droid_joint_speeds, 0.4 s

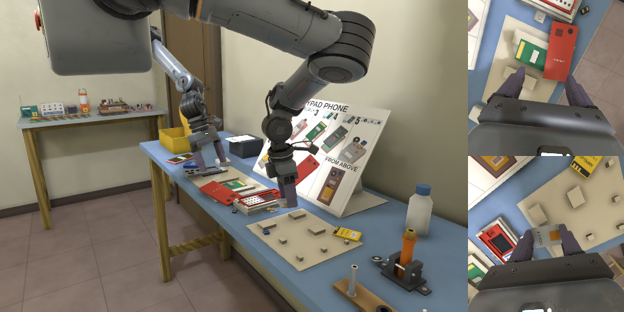R joints 69 26 -105 95 -67 -31 -1, 436 -128 1000, 17 -8 -98, -37 -93 1, 53. L joints 80 54 -125 121 -31 -26 -118, 355 186 1029, 20 -28 -94, -96 -23 -13, 80. Torso joints 671. Base. Camera -99 -756 1382, 47 83 -30, 86 -50 -2

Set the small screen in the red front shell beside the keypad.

[-0.09, -0.29, 0.16, -0.30, -0.27, 0.02, 0.75, 0.50, 0.00, 0.00, 0.00, 0.00, 0.00, 0.00, 0.00, 0.15, 0.000, 0.000, 0.000, 0.000]
